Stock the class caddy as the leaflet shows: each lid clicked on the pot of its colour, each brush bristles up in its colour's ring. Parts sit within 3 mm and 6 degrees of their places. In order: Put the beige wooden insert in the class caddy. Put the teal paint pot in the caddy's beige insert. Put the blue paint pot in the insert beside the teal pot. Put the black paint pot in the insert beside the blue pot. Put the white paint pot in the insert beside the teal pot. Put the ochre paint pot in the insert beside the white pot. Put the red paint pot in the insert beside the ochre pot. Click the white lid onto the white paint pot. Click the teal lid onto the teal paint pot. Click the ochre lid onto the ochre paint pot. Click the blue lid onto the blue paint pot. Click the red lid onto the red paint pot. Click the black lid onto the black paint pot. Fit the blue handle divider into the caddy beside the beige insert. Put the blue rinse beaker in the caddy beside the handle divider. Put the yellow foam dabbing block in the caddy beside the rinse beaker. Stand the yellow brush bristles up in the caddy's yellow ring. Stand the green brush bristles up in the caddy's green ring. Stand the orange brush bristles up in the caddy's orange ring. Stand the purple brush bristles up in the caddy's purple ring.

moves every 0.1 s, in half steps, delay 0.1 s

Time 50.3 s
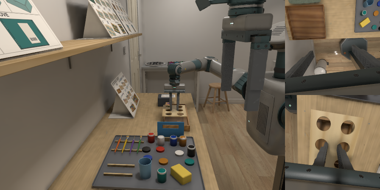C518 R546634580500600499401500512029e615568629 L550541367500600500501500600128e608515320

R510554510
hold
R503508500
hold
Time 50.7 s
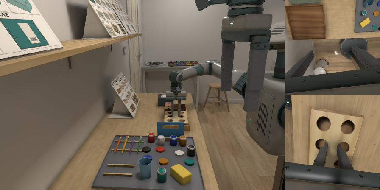C518 R548645583500600499401500513029e619573630 L550541367500600500501500600128e608515320

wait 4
R503496497
hold
hold
hold
R503498500
R504500502
R504506502500498500500
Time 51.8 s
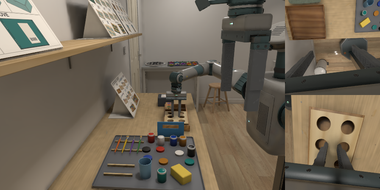C518 R548646583500600499401500513029e619573630 L550541366500600500501500600128e608515320

R503514500
R503520500
R503522500
R502516499
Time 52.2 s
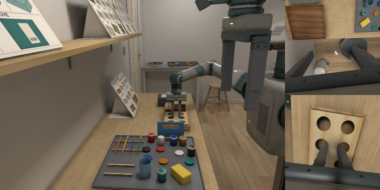C518 R549648583500600500401500512029e619573630 L550541366500600500501500600128e608515320

R502510499
hold
hold
hold
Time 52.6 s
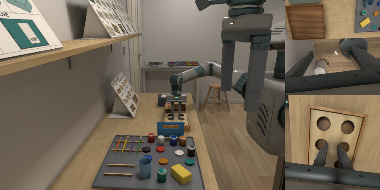C518 R549650583499600499401499512029e620574630 L550541367500600500501500600128e608515320

R503500500502500499521
hold
hold
hold
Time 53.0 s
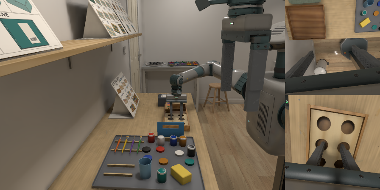C518 R549650583500600499401500512050e620574630 L550541366500600500501500600128e608515320

R502494499
R502470499
R501440494
R497404477
